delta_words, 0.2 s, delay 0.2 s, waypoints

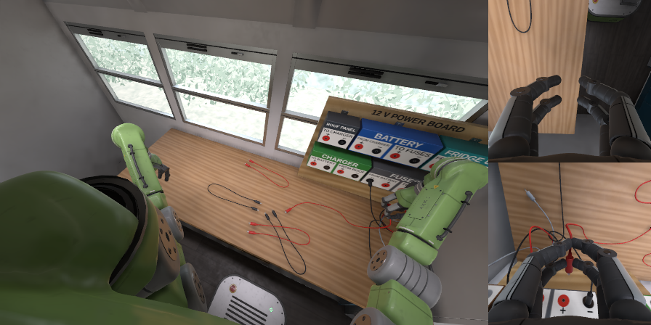R 553 602 263, 0 100 2, -96 -1 27, 0, tips 18 -1 146, 18 8 147, -18 10 145, -18 -11 145. L -364 600 401, 0 100 0, -38 0 -92, 26, tips 18 21 147, 18 -21 147, -18 -21 147, -18 21 147. Base. Camera 823, 0 76 65, 100 0 0

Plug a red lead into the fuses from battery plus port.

R right 23 down 4 away 49 cw 6 open 1t501539466i500447448m500450454r500549457 L right 0 tipaway 0 close 1t500499500i500500500m500500500r500500500 B500499500
